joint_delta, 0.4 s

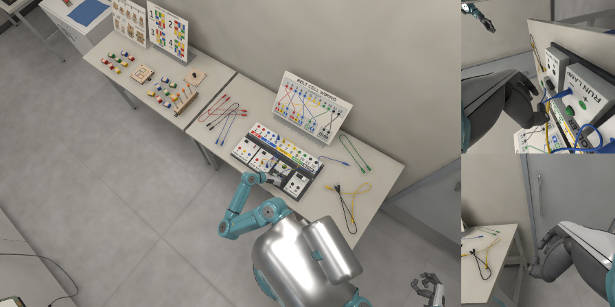R joints 70 111 -72 131 126 -27 18, 380 -321 1059, 6 71 -70, 100 -8 0, 9, tips 17 30 106, 18 64 108, 6 44 74. L joints -43 12 58 136 101 -62 -128, 272 411 934, 82 25 -52, -29 96 -1, 11, tips 17 -29 106, 18 -66 108, 6 -44 74. Torso joints 298. Base. Camera -99 71 2387, 13 39 -91, 80 -58 -13

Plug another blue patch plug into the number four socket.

R498498502500497500503499t500500500i500500499m499500500 L469490548539548490552496t500498499i500502499m500500499 B500500500
